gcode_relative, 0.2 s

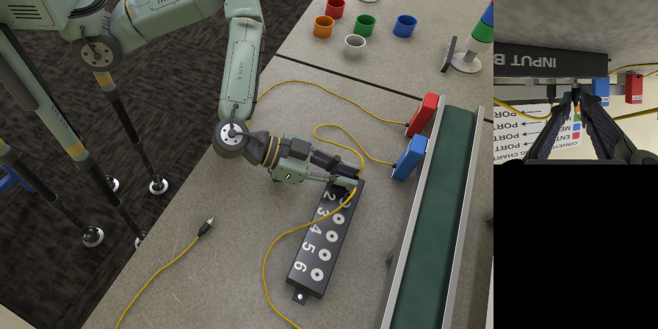R 804 -309 67, 96 -15 -24, 15 99 -1, 14. Camera 633 -666 634, -5 55 -83, 100 6 -1

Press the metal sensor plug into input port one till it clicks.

G91 G1 X0.0 Y-0.3 Z-5.4 A0.1 B-0.1 C0.0 S0.0
